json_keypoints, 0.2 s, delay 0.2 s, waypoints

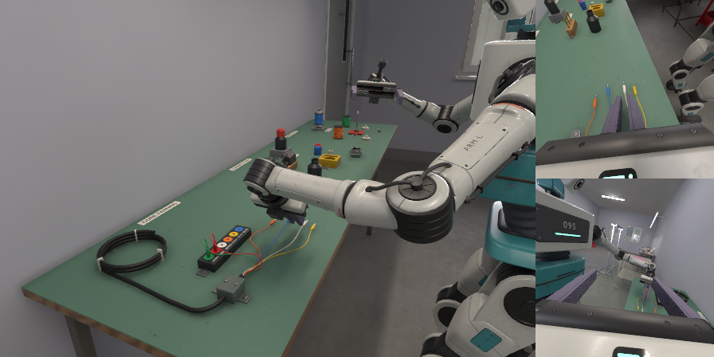R 412 -84 324, -34 94 -7, 94 34 7, 128. L 484 287 46, 8 -70 -71, -99 -11 0, 13. Base. Camera 97 982 467, 53 -77 -36, -83 -56 -2
{"right": {"points": [452.4, -196.5, 332.1, 342.6, -109.1, 318.7, 481.3, -58.6, 328.9]}, "left": {"points": [474.7, 371.0, 131.3, 467.8, 285.0, 46.3, 500.3, 288.5, 46.4]}, "base": [0.0, 0.0, 0.000]}

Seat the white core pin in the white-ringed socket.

{"right": {"points": [452.5, -196.5, 332.1, 342.7, -109.0, 318.7, 481.4, -58.5, 328.9]}, "left": {"points": [477.5, 338.2, 115.2, 470.6, 252.3, 30.2, 503.2, 255.8, 30.3]}, "base": [-0.5, 0.0, 0.000]}
